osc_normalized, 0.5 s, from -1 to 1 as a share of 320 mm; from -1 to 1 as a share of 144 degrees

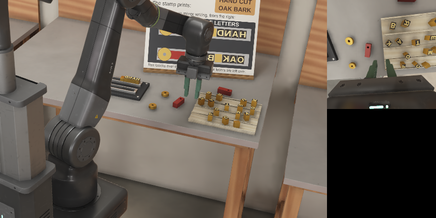R 535 -137 921, 1 1 -100, 21 -98 -1, 24. Camera -921 -749 1800, 77 38 -52, 48 -88 7

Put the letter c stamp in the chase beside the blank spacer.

[-0.029, -0.363, -0.026, -0.001, 0.003, -0.268, 0.56]
